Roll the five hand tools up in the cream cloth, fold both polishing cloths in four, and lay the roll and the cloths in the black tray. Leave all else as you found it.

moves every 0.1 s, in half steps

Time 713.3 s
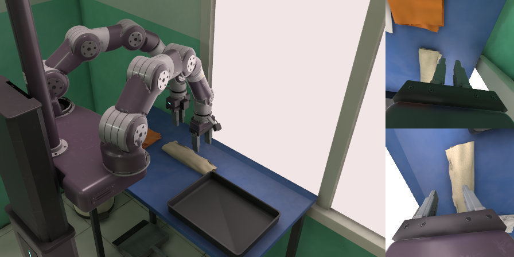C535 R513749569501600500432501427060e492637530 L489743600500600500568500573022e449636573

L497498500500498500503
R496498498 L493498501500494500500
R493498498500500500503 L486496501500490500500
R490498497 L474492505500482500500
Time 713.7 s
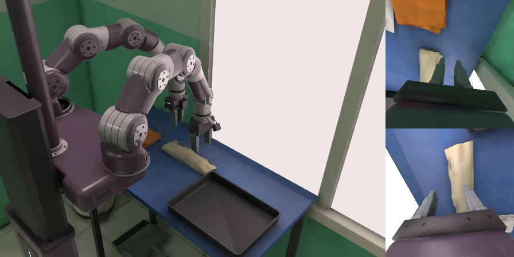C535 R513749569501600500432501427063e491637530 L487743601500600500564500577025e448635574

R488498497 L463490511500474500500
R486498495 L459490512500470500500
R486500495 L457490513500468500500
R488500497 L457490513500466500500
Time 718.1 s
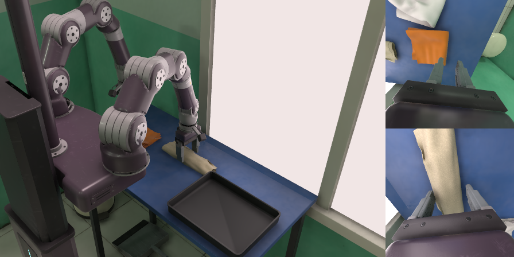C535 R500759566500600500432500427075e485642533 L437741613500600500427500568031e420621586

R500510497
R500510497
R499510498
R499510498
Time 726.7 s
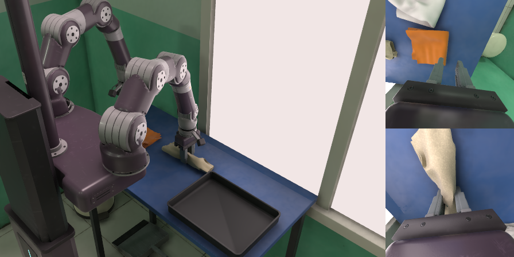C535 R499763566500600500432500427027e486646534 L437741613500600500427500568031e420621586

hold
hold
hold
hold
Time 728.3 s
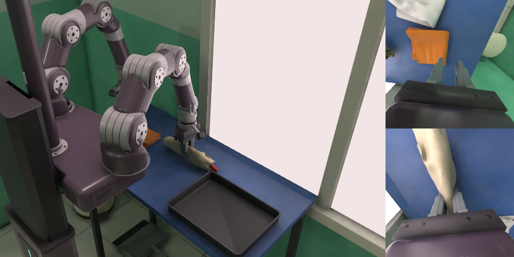C535 R499753565500600500431501427019e485638532 L437741613500600500427500568031e420621586

R509426485
R524446463
R540468444
R548484432
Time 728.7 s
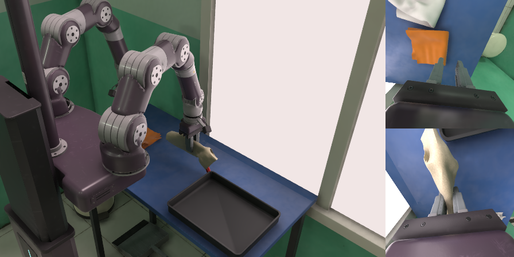C535 R504744559500600501431501427019e487627526 L437741613500600500427500568031e420621586

R550494428
R549498426
R549498429
R549496429
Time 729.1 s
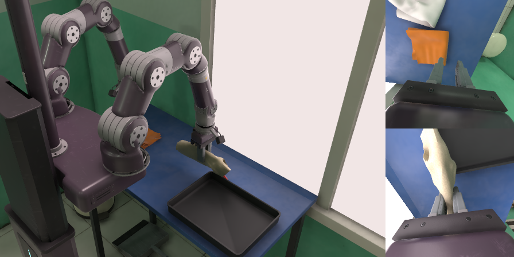C535 R516744541500600501431500427019e495624517 L437741613500600500427500568031e420621586

R549496429
R550496428
R550498428
R550498428
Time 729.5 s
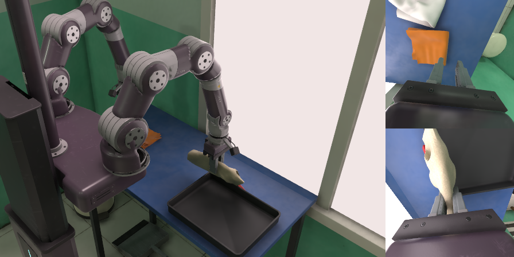C535 R526743528500600501431500427019e504623508 L437741613500600500427500568031e420621586

R550496428
R549496429
R549500429
R549502429
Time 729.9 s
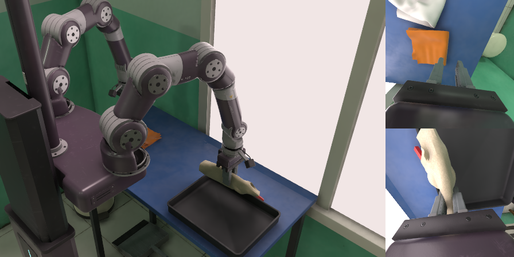C535 R536744513500600501431500427019e511623498 L437741613500600500427500568031e420621586

R540518441
R524548463
R512562483
R503558495
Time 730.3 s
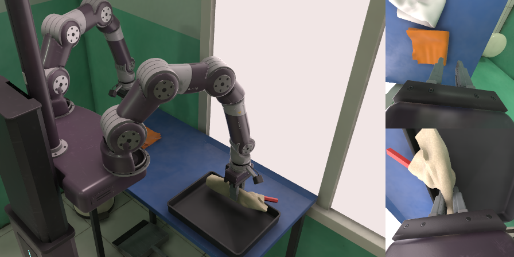C535 R543754504500600500431500427019e518631493 L437741613500600500427500568031e420621586

R499542498
R497526500
R497514500
hold
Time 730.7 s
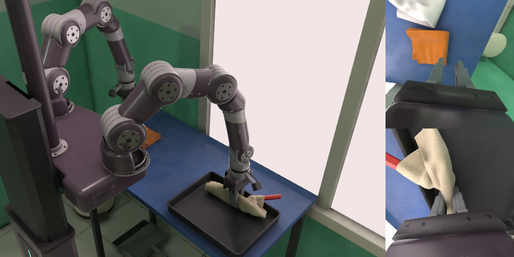C535 R543760504500600500431500427019e520638494 L437741613500600500427500568031e420621586

hold
hold
hold
R499498498
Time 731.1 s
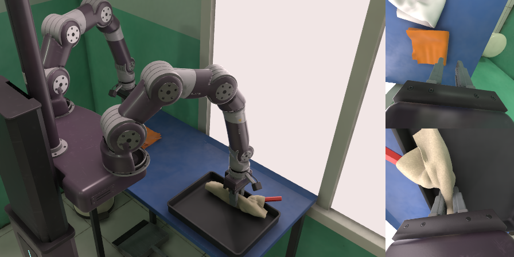C535 R543760504500600500431500427019e520638494 L437741613500600500427500568031e420621586

hold
hold
hold
hold
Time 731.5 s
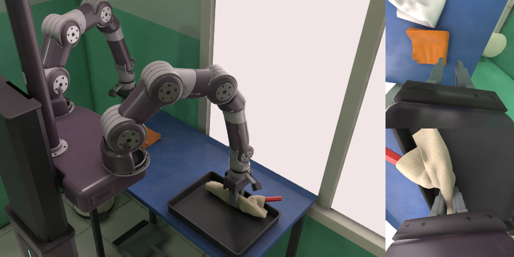C535 R543760504500600500431500427019e520638494 L437741613500600500427500568031e420621586

hold
hold
hold
hold
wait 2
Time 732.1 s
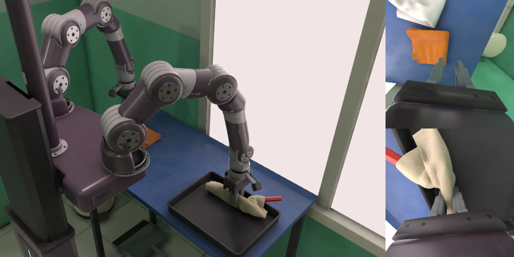C535 R543760504500600500431500427019e520638494 L437741613500600500427500568031e420621586

hold
hold
hold
hold
hold
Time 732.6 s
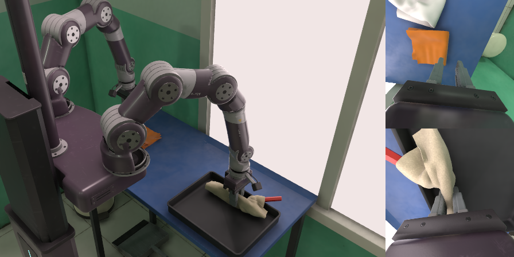C535 R543760504500600500431500427019e520638494 L437741613500600500427500568031e420621586

hold
R499498498500500500510
R500500500500500500508
hold
hold
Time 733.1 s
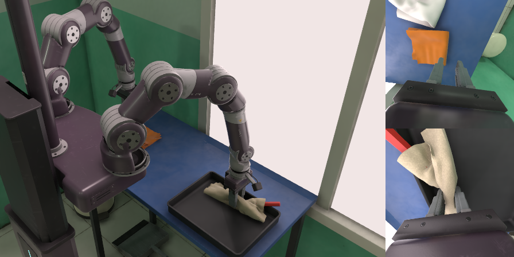C535 R543760504500600500431500427027e520638494 L437741613500600500427500568031e420621586

R497498500500500500507
hold
R500500500
hold
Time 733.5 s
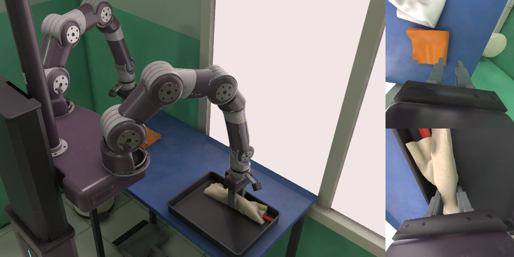C535 R543760504500600500431500427034e520638494 L437741613500600500427500568031e420621586

R499498498500500500497
R499498498500500500509
hold
hold
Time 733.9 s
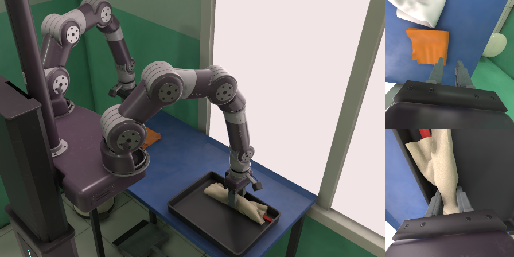C535 R543760504500600500431500427034e520638494 L437741613500600500427500568031e420621586

R497498500500500500507
hold
R500500500
hold
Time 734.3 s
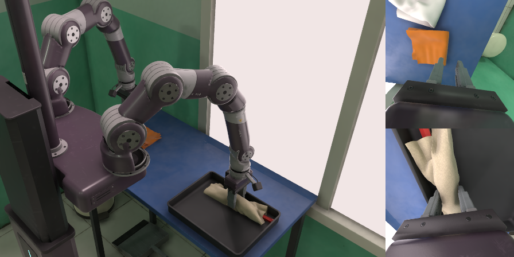C535 R543760504500600500431500427041e520638494 L437741613500600500427500568031e420621586

hold
hold
R499492498
R497484500
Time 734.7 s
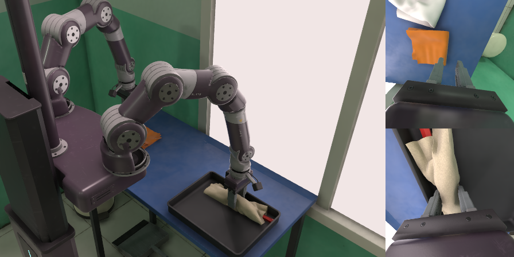C535 R543760504500600500431500427041e520638494 L437741613500600500427500568031e420621586

R497470500
R497460500
R499456498502498499500
R500454500502498499497
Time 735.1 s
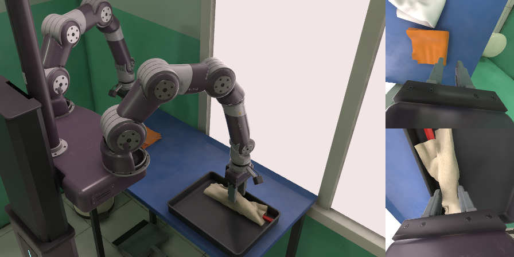C535 R543752504501600500432501427041e518631493 L437741613500600500427500568031e420621586

R506456498500498500496
R513458495498494501500
R525466493500488500500
R534476489501484502500
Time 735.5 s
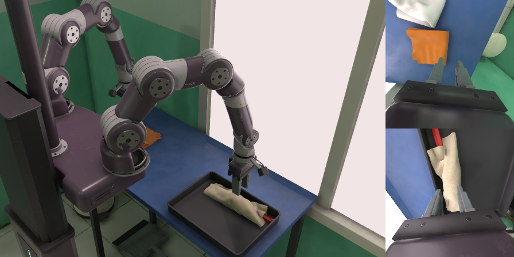C535 R546744504501600500436501423037e516625491 L437741613500600500427500568031e420621586

R537482486500484500500
R534484489500484500500
R527486492500488500497
R516490495500494500500
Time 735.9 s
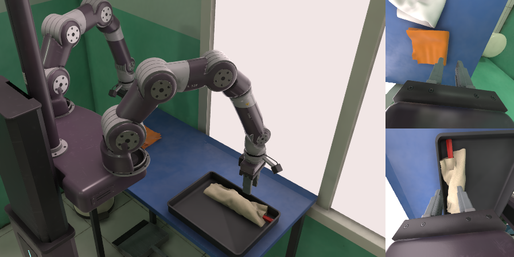C535 R553741502500600501444501417037e518625489 L437741613500600500427500568031e420621586

hold
R500498497499498498500
R499498498
R497498500500500500500
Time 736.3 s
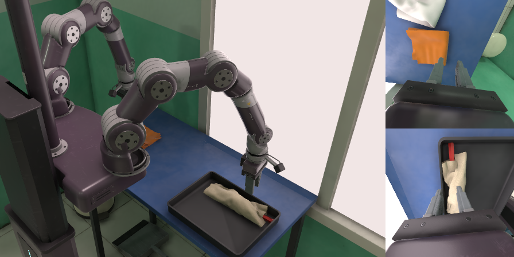C535 R555740501500600500446500416034e518625489 L437741613500600500427500568031e420621586

hold
hold
R503500495501502502497
R509504488501502502489
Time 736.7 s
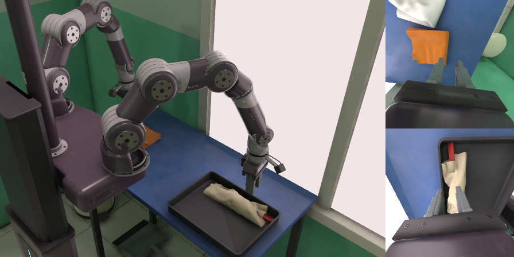C535 R555740501500600500445500416031e519625488 L437741613500600500427500568031e420621586

R515512480502502503500
R523516474507504505491
R527518469507506505500
R528518468505506506493
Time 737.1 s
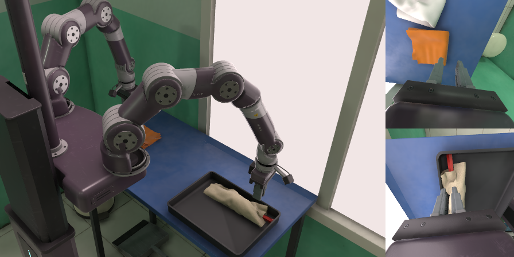C535 R560744496496600504443501418014e523630484 L437741613500600500427500568031e420621586

R528518468505506506500
R528520468507506505495
R527520469508506507500
R525522470507504509500
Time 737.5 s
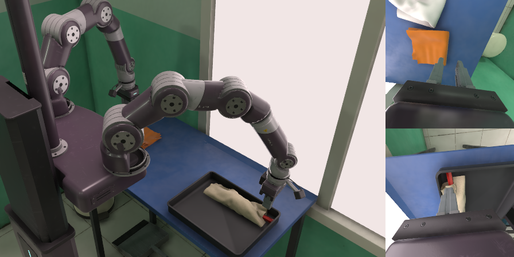C535 R567749488490599510439501421000e528638478 L437741613500600500427500568031e420621586

R520528477506504508500
R512532486507504505500
R505528493
R500518497
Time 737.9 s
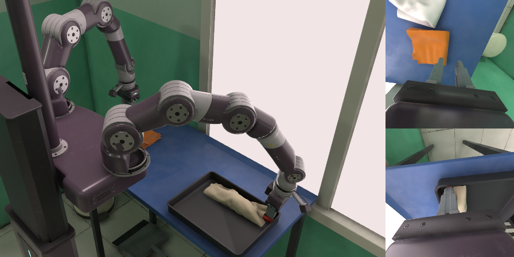C535 R570755486486598514438502422000e532647474 L437741613500600500427500568031e420621586

R499506498
hold
hold
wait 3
R497496502
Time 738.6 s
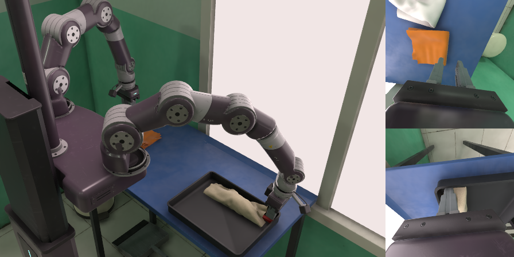C535 R570756485486598514438502422000e532648474 L437741613500600500427500568031e420621586

hold
hold
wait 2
R499500498
hold
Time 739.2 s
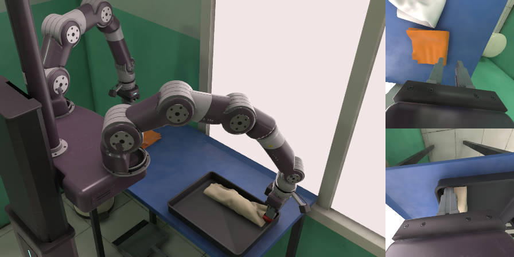C535 R570756486486598514438502422000e532648474 L437741613500600500427500568031e420621586

R497502500
R497504500
R497504500
R497502500
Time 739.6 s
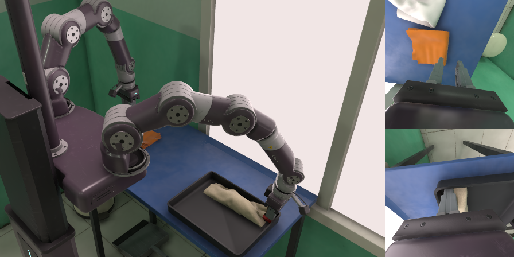C535 R570757486486598514438502422000e532649474 L437741613500600500427500568031e420621586

R497502500
R497504500
R499504498
R499502498
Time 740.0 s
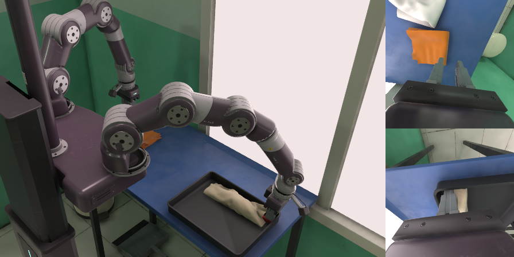C535 R570759486486598514438502422000e532650474 L437741613500600500427500568031e420621586

R497502500
R498504501
R497498500
hold
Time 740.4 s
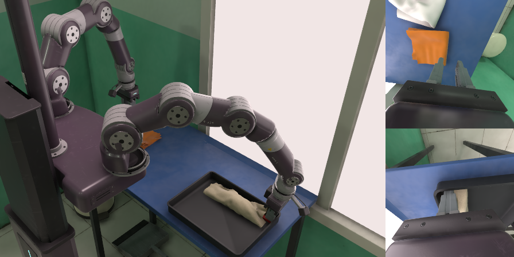C535 R570759486486598513438502422000e532650474 L437741613500600500427500568031e420621586

hold
hold
hold
hold
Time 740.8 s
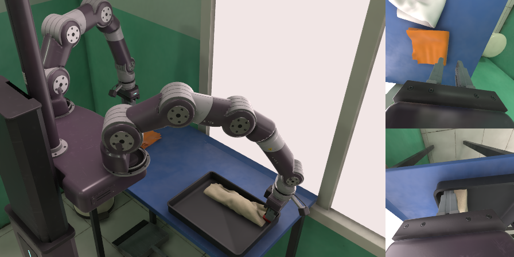C535 R570759486486598514438502422000e532650474 L437741613500600500427500568031e420621586

hold
hold
R498500501
hold
R496500501
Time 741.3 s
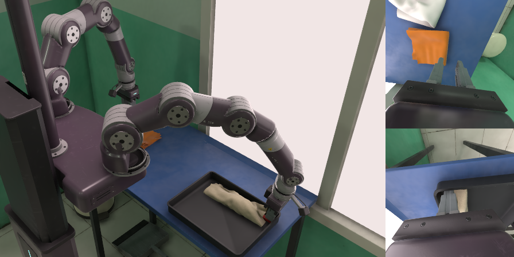C535 R570759486486598514438502422000e532650474 L437741613500600500427500568031e420621586

R494500502
R491500505
R489500506
R488500507
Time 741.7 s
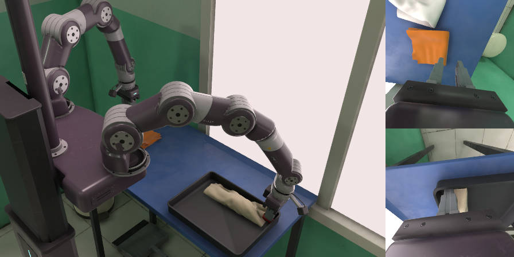C535 R569759486487598513438502422000e532650474 L437741613500600500427500568031e420621586

R488500507
R488498507
R488498507
R489500506
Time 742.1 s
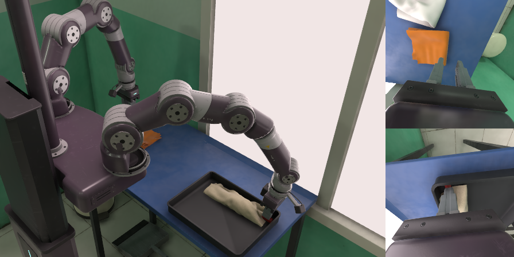C535 R567759488487598513438502422000e531649475 L437741613500600500427500568031e420621586

R489500506
R488498507
R489498506
R489500506
